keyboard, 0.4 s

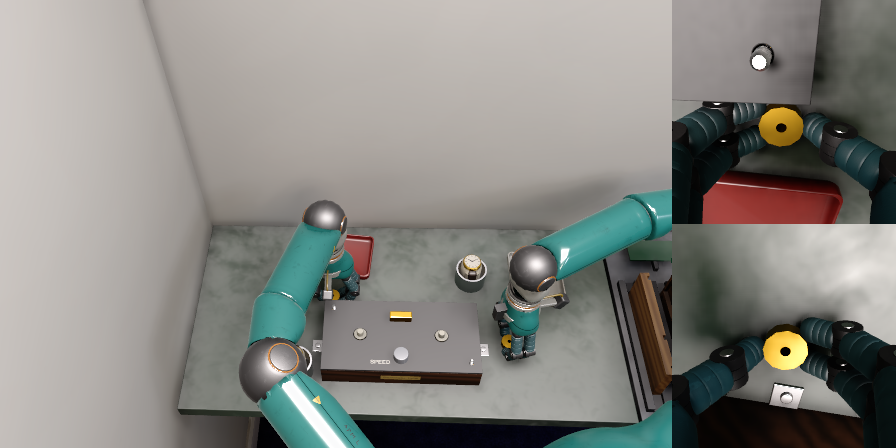R 266 1147 603, -1 100 -1, 22 0 -98, 21, tips 0 -20 145, 12 18 146, -12 17 146. L -58 1147 708, 0 100 0, -100 0 6, 21, tips 0 20 144, 12 -19 146, -12 -18 146. Base. Camera 1963, -3 79 61, 100 4 0

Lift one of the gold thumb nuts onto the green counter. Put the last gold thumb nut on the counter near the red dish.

R> a1 r41 z11 thumb 0 -5 0 index 0 4 0 middle 0 6 0 L> r39 z6 thumb 0 2 0 index 0 -1 0 middle 0 -4 0
